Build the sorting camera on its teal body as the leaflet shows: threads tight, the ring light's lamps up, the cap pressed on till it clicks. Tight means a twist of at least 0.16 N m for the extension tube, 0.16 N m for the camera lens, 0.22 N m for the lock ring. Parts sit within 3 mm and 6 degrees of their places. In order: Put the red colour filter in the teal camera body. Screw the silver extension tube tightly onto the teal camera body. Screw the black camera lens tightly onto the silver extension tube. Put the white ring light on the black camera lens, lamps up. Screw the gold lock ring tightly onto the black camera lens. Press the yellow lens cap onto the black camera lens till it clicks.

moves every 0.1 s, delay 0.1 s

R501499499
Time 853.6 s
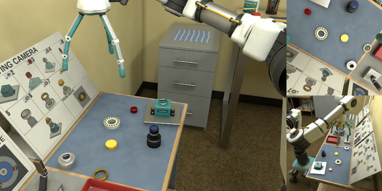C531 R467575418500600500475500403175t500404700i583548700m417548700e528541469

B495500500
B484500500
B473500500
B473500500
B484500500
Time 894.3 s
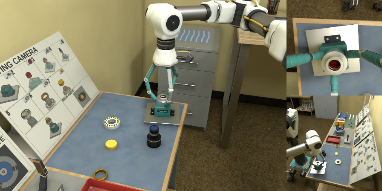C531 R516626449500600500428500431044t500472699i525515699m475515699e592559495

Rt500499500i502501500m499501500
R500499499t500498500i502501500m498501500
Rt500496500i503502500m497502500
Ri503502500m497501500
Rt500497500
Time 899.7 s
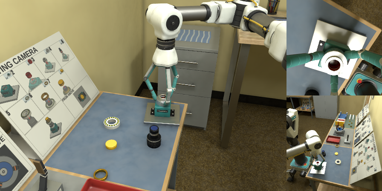C531 R516626449500600500591500459042t500472698i524514699m476514699e592559495

R501498499500577500500
R501498499499577500500
R501498499499576499500
R501498499499575499500e502499500
R501498498500566499500
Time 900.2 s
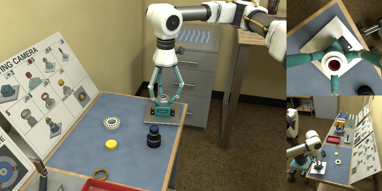C531 R516626449500600499508499400042t500473698i524514699m476515699e592559495

R501498498500554500500
R501498498500535500500i473490491m520483492
hold
Ri470495491m516479492
Ri469497491m514477493
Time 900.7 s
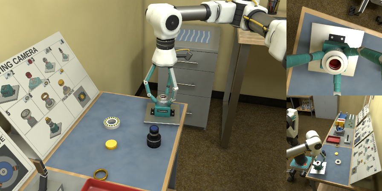C531 R516626449500600499452499412043t500473698i528510699m481519698e592558495

Ri468498491m514475493
hold
Rt500509498i485497497m508489497
Rt500501500i500499500m501500500
Rt500499500i501500500m499500500
R502498498t500499500i501501500m498500500
Rt500499500i501502500m498500500
Rt500498500i502502500m498501500
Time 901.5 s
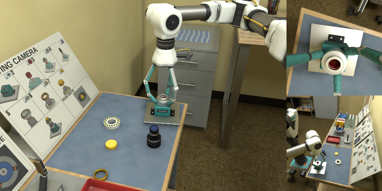C531 R516626449500600499451499413048t500470699i529510699m478520699e592558494

Rt500493500i505505500m492501500
Rt500492500i503506500m491500500
Rt500496500i502506500m493499500
Ri500504500m497498500
hold
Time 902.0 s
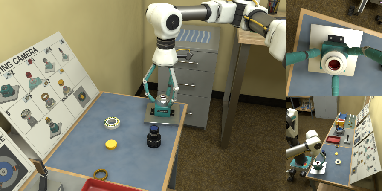C531 R516625449500600499451499413061t500462699i533517699m469520699e592558494

Rm499499500
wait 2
R500494499501495500500t500497500i502502500m497501500
R500489499501487500500
R500481498500473500500
R500476497500460500500
R499474491500447500500i501500500
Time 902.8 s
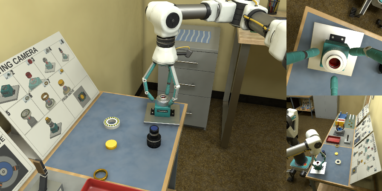C531 R516623449500600500462500408066t500460699i534520699m466520699e592558494

R497475483500439501500e489491498
R494481473500434501500
R492487464500432501500
R490493456501431500500
R489497450501431500500
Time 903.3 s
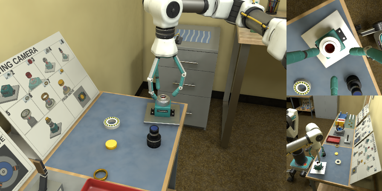C531 R514615442500600499541499409067t500460699i535520699m465520699e586555493

R488498446500431500500
R488499445500431500500e456497486
R489502448500431501500
R490507451500432501500
R491513459500436501500
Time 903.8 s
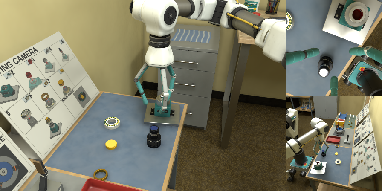C531 R509614422500600500598500482067t500460699i535520699m465520699e567554488

R493517467500442500500
R495518478500455500500
R498515487499469500500
R500510494499483500500
hold
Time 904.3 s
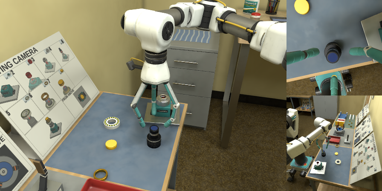C531 R506621409500600500585500553067t500460699i535520699m465520699e555557482

R501501498500497501500
hold
hold
R501498499
R501502499t500504500i496498500m504498500
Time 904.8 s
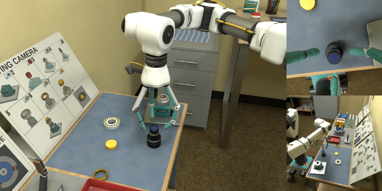C531 R506622409499600500580501559067t500460699i535520699m465520699e555558482

R501508499e503500501
R501516499i496498500e503505501
R500524499t500504500i496498500m504498500e503509502
R500528498i496498500
R500530498t500500501i499499500m501500500
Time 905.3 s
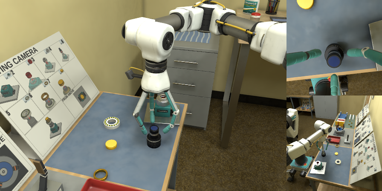C531 R506628409500600500580501559056t500466699i530517699m470517699e556559483

R500526498500500500500t500504500i493496499m506496499
R501521498t500501500i499499500m501499500
R501514499t500504499i495497499m504497499
Rt500500501i502501501m498501501
Rt500500501
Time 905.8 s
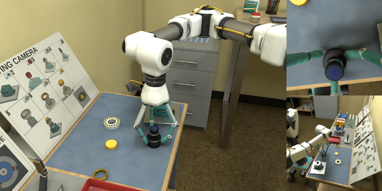C531 R506637409500600500580500559047t500469699i525514699m474514699e555564483

hold
Rt500505500i495497500m504498500
Rt500506500
Rt500506500m505498500
Rt500502499i498499499m501500500
Rt500507498i492495497m507496498
Rt500512496i485491495m514492495
Rt500515496i481489494m518489494
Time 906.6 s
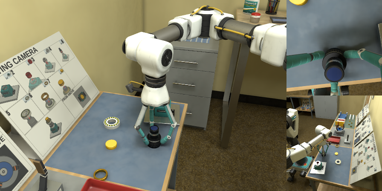C531 R506638409500600499580500559042t500473700i524514700m476514700e556564483

Ri481489494
hold
hold
R501495499500495500500i482488494
R501490499500487500500
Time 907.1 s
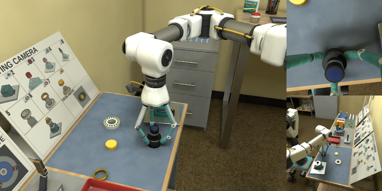C531 R506638409500600499580500559040t500474699i523514699m477513699e556564483

R501482501500473500500
R502475504500460500500
R504468512500447500500e514486507
R506463520500439501500e522485511
R508460529500434501500e530484514
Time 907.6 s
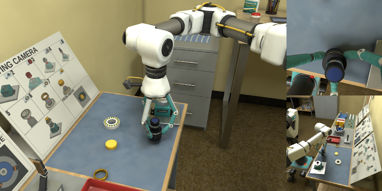C531 R507630411500600499545500589040t500474699i523514699m477513699e557562483

R510460535500432500500e535488516
R511462541501431500500e540491517
R512466544501431500500e540495515
R512473546501431500500e541498514
R512480546500431500500e541500512
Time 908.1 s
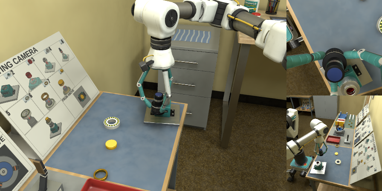C531 R511615427499600499454500589040t500474699i523514699m477513699e570556489

R511488544500430500500e541501511
R511494541500431500500m518491495
R510498536501435500500
R508500530501442500500
R506502521501455500500
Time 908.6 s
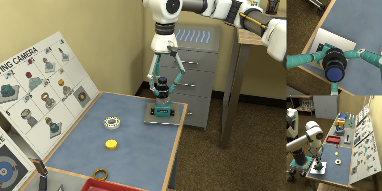C531 R515612444500600499401500516040t500474699i523514699m477514699e585557493

R504503512501468500500
R502502505501482500500
R501501501
R501499499
hold
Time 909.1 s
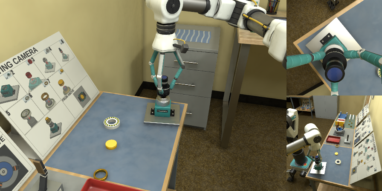C531 R516613449500600500402500479040t500474699i523514699m477514699e590558494

hold
R501501499
R501503499
R501506499
R501506499
R501506498m517489494
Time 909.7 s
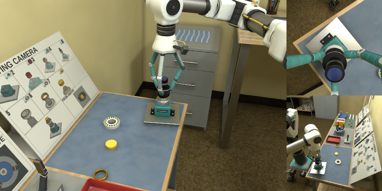C531 R516615449500600500402500479040t500474699i523514699m477514699e590558494

R501505499
R501504499
R501504499
R501503498500499501500
hold
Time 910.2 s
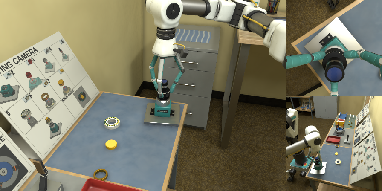C531 R516617449500600500402500479040t500474699i523514699m477513699e591559494

hold
R501500499500500500500
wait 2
R501500499500514500500
R501500499500529500500
R501500499500549500500e502499500
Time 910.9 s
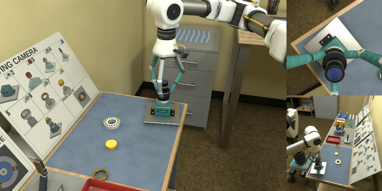C531 R516618449500600500402499481040t500474699i523513699m477513699e591559494

R501500498500564499500
R501500498500574499500
R501500498500579500500
R501500498500580500500e503497500
R501500498500580500500
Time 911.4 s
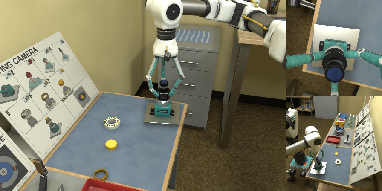C531 R516618449500600500420500560040t500474699i524513699m478514699e591559494

R501500499500580500500
R500500499500580500500
R500500499500581500500
R500500499500581500500
R500500499500581500500e502499500
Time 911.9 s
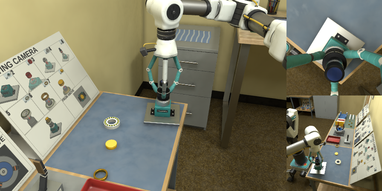C531 R516618449500600500517500599040t500474699i524513699m478514699e591559494

R500500499500580500500
R500500499500580499500
R501500499500580500500i481490494m516489495
R501500499500580500500
R501500499500580500500e505499501
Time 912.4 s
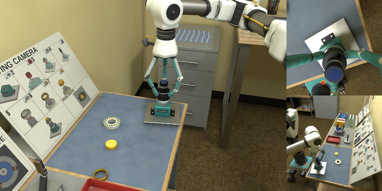C531 R516618449500600500596500529040t500474699i524513699m478514699e591558494

R501500499500580500500
R501500499499580499500
R501500499499581499500
R501500499499581499500e502500500
R501500499500581499500
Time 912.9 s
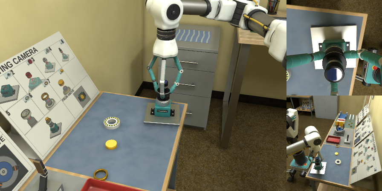C531 R516618449500600499569500428040t500474699i523513699m477513699e591558494

R501500499500580499500
R501500499500580500500
R501500499500578500500e503499500
R501500499500569500500
R501500499500556499500t500510498i486492496m513492496
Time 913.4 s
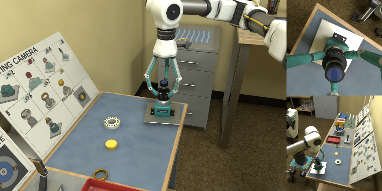C531 R516618449500600499466499406040t500474699i523514699m477513699e591558494

R501500499500536500500t500503499i495497499m504497499
R501500499500519500500t500499500i501500500m499500500
R501500499500508500500t500499500i501501500m499500500
Rt500498500i501501500m498501500
Rt500498500i502501500m498501500
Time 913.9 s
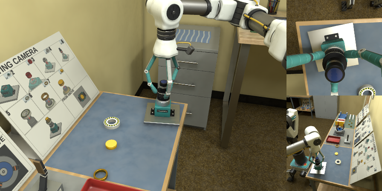C531 R516618449500600500425499434043t500473699i525514699m476514699e591558494

Rt500495500i504502500m496502500
R500499498
Ri502501500
hold
hold
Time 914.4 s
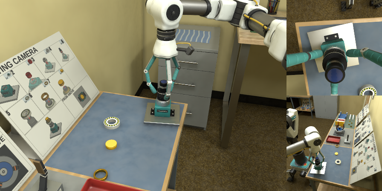C531 R516618449500600499424500435053t500467699i529517699m472517699e591558494

hold
R501498499500487500500t500499500
R501498499500472500500
R501497498500453500500
R501497498500439501500e503498500
R500497498500430501500
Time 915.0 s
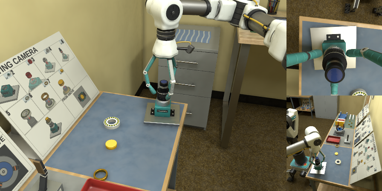C531 R516618449500600499442499419054t500466699i529517699m471517699e591558494

R501498499500427501500
R501499499501425501500
R501499499501425500500
R500499498501424501500
R500499498500425500500e500501500
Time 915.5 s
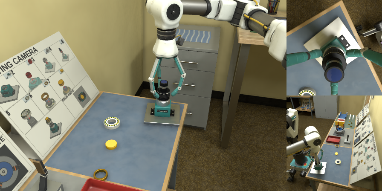C531 R516618449500600499536499407054t500466699i529517699m471517699e591558494

R501499499500425500500
R501498499500425500500
R501498499500424501500
R501499499500424501500e503500500
R501499499500424501500
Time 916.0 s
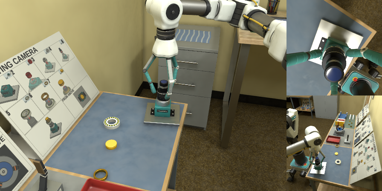C531 R516618449500600499599500485054t500466699i529517699m471517699e591558494

R501499499500425501500
R501499498500425501500
R501499498500425501500
R500498499501425501500e502499500
R500498499501424500500
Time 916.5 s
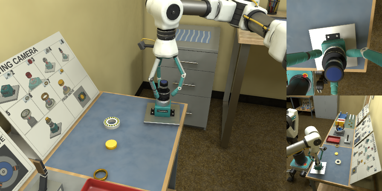C531 R516618449500600499562501578054t500466699i529517699m471517699e591559494

R500499499501424500500
R501499498500426500500t500502500i498499500m502499500
R501499499500435500500t500504500i496497500m503498500
R501499499500448500500m503498500
R501499499500466500500t500504500i496497500m503498500
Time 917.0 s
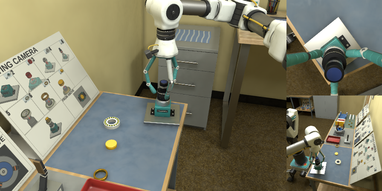C531 R516618449500600500466500594050t500468699i527516699m473516699e591559494

Rt500504500i496498500m503498500
Rt500504500i495498500m503498500
R501498498500501500500t500499501i500500499m504498501
R501498499500513500500t500503499i495496498m504498499
R501498499500527500500t500508498i489492497m510494497e505497501
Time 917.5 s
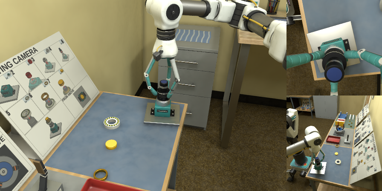C531 R516618449500600500440500580043t500472700i524515700m476514700e591559494

R500499498500545500500t500514496i482489495m516490494
R500498498500560500500i480490494m516489494
R501499498500570500500i481491494
R501498499500574500500m516489495
R501498499500575500500
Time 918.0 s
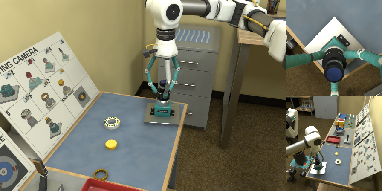C531 R516618449500600499496501600040t500474699i523513699m477514699e591559494

R501498499500575500500e503498500
R501499498500576499500
R501498498500576499500
R501498498500576500500
R501498499500575500500
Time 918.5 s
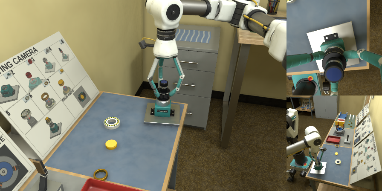C531 R516618449500600499584500554040t500473699i523513699m477514699e591558494

R501499499500575500500e503498500
R501499499500576499500i481492494
R500498499500576499500
R500499498500576500500
R501498498500575500500
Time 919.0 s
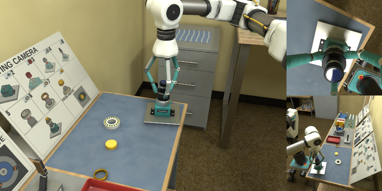C531 R516618449500600499589500454040t500473699i522513699m477513699e591558494

R501499498500575500500
R501499498500576499500e504498501
R500499499500576499500
R500498499500576499500
R500499499500574500500
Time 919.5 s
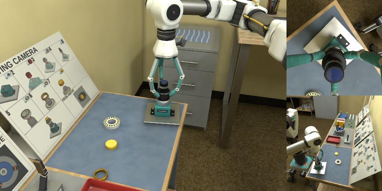C531 R516618449500600500504500400040t500473699i522514699m477513699e591558494

R501499499500565500500
R501498499500553500500t500509498i486493496m512492496
R501498499500534500500t500503499i495498499m504497499
Rt500499500i501500500m499500500
Rt500499500i501501500m499500500
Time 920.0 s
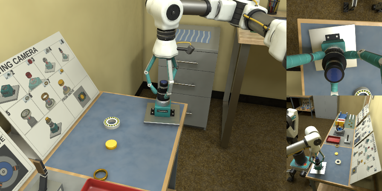C531 R516618449500600500428500431041t500473699i523514699m477514699e591558494

Rt500498500i501501500m498501500
Rt500498500i501501500m498501500
Rt500496500i503502500m497501500
Rt500498500
Rt500498500i503502500m498501500
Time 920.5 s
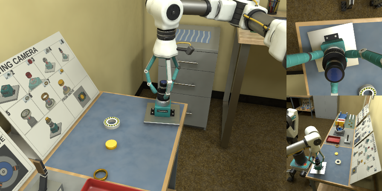C531 R516618449500600500424500435049t500469699i526516699m473516699e591558494

Ri502501500
Rt500498500
hold
Rt500499501
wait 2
R500499498500487500500
R500499498500473500500e503499501
R500499498500454500500
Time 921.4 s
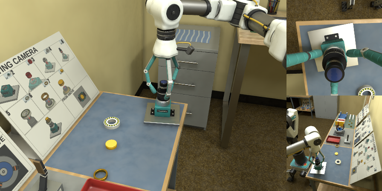C531 R516618449500600499428500430053t500467700i529517699m472516699e591558494

R501499499500440501500
R501499499500430501500
R501499499500426501500e503500500
R501499499501425500500
R500499498501425500500
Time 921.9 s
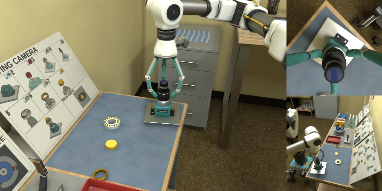C531 R516618449500600499506499400053t500467700i529517699m472517699e591558494

R501498498501425500500
R501498499500424501500
R501498499500424501500e504499500
R501499499500424501500
R500499499500425500500
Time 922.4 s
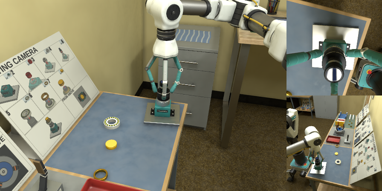C531 R516618449500600499589500455053t500467700i529517699m472517699e591558494

R500499498500425500500
R500499499500425500500
R501499499500425501500
R501498499500425501500e505499501
R501499499500424501500
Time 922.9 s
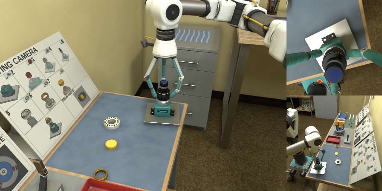C531 R516618449500600499584500555053t500467700i529517699m472517699e591559494

R501498499500424501500
R501499498500424501500
R501499499500425501500
R501499498501427500500t500504500i498498500m502499500
R501499499501435500500t500506500i496497500m504497500
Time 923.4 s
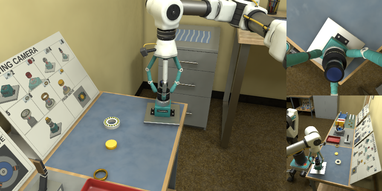C531 R516618449500600499494501600053t500467700i529517699m472517699e591559494

R500498498501447500500t500506500
R500498499500466500500t500506500i496498500m504497500e504498501
Rt500501500i496498500m504498500
Ri496498500m501500500
R501499499500501500500t500505499i496497499m505498499
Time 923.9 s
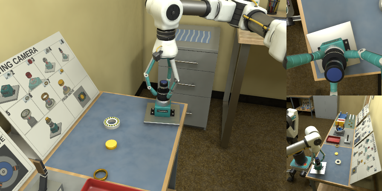C531 R516618449500600500440500580043t500472700i524514700m475513700e591559494

R501499499500512500500t500512497i490494497m511495497
R501499499500527500500t500517495i484490494m518491494
R501499499500545500500t500514496i485492495m515491495
R500499499500560500500t500511497i487494496m511492496
R500498499500570500500t500512497i485493496m513491496
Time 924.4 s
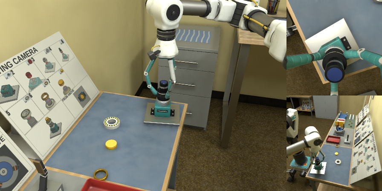C531 R516618449500600499468501595040t500474699i524513699m477513699e591559494

R500498499500574500500t500513496i483492495m515490495e502499500
R501498499500575500500t500515496i482491495m517490495
R501498499500576500500
R501499499500576499500
R501499499500576499500e503499501
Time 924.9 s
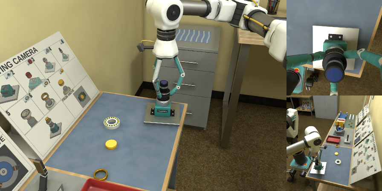C531 R516618449499600499564501577040t500474699i523513699m477513699e591559494

R501499499500575499500
R501498499500575500500
R501498499500576500500
R502499499500576500500
R502499498500576499500e501499500
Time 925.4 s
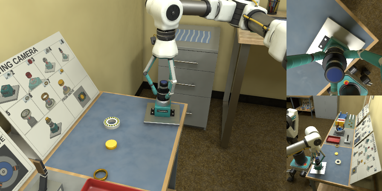C531 R516618449500600499599500483040t500475699i523513699m477513699e591558494

R501499498500575499500
R501498498500575499500
R501499498500575500500
R501499498500576500500i482491494m517489494e502500500
R501499498500576500500
